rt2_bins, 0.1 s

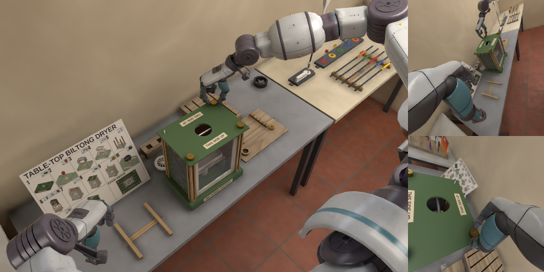R 756 -115 299, -1 -1 -100, 71 71 -1, 15, tips 20 32 153, 25 79 155, 9 56 87. L 457 520 439, 0 0 -100, -70 71 0, 77, tips 21 -9 154, 30 -106 155, 6 -107 154. Base. Camera 11 572 1241, 50 -43 -75, -65 -76 0

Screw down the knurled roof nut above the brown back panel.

0 128 128 128 128 128 128 236 124 131 128 132 125 128 128 128 128 128 128 128 128 128 128 91 128 128 128 128 128 128 128 128 128 128 128 128
